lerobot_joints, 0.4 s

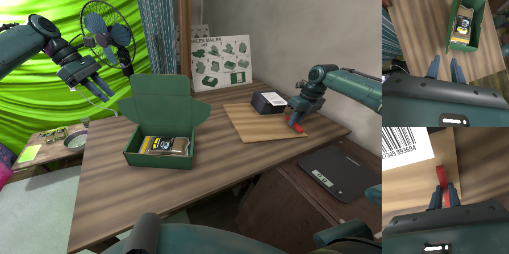R joints 84 70 -86 63 89 -87 -1, 468 -570 38, -1 0 -100, -11 -99 0, 16. L joints 99 17 -88 32 123 -101 -90, 602 142 192, -18 -49 -85, -94 35 0, 26. Torso joints 340. Base. Head -14 41. Camera 111 -21 435, 73 -19 -66, -25 -97 0
{"right_j1.pos": 83.6, "right_j2.pos": 69.9, "right_j3.pos": -86.3, "right_j4.pos": 62.9, "right_j5.pos": 89.1, "right_j6.pos": -87.3, "right_j7.pos": -1.0, "right_grip.pos": 14, "left_j1.pos": 98.6, "left_j2.pos": 17.1, "left_j3.pos": -88.2, "left_j4.pos": 31.9, "left_j5.pos": 122.7, "left_j6.pos": -100.7, "left_j7.pos": -90.1, "left_grip.pos": 24, "t1.pos": 339.9, "forward.pos": 0.0, "left.pos": 0.0, "turn_left.pos": 0.0, "pan.pos": -14.4, "tilt.pos": 41.4}

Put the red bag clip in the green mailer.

{"right_j1.pos": 95.6, "right_j2.pos": 70.4, "right_j3.pos": -86.2, "right_j4.pos": 65.7, "right_j5.pos": 88.0, "right_j6.pos": -99.3, "right_j7.pos": -0.4, "right_grip.pos": 12, "left_j1.pos": 98.6, "left_j2.pos": 17.2, "left_j3.pos": -88.2, "left_j4.pos": 32.0, "left_j5.pos": 122.7, "left_j6.pos": -100.6, "left_j7.pos": -90.0, "left_grip.pos": 24, "t1.pos": 340.1, "forward.pos": 0.0, "left.pos": 0.0, "turn_left.pos": 0.0, "pan.pos": -14.3, "tilt.pos": 41.3}
